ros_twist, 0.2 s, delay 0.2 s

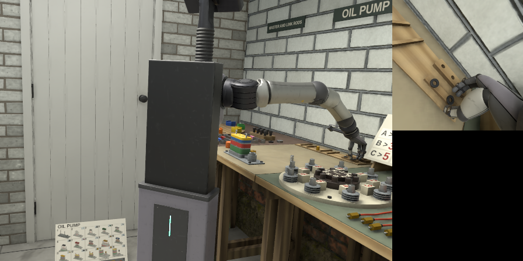R 554 -571 877, 0 0 -100, 68 -74 0, 30, tips 13 18 105, 20 61 106, 5 61 106, -8 34 55. Base. Camera -1117 -467 1203, 91 38 -16, 39 -92 6

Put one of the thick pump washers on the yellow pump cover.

twist: {linear: {x: 0.000, y: 0.000, z: 0.000}, angular: {x: 0.01, y: -0.02, z: 0.00}}
gripper: {position: 0.030}
thumb: {thumb_x: 0.000, thumb_y: 0.000, thumb_z: 0.000}
index: {index_x: 0.000, index_y: 0.000, index_z: 0.000}
middle: {middle_x: 0.000, middle_y: 0.000, middle_z: 0.000}
ring: {ring_x: 0.000, ring_y: 0.000, ring_z: 0.000}
cmd_vel: {linear: {x: 0.000, y: 0.000}, angular: {z: 0.00}}
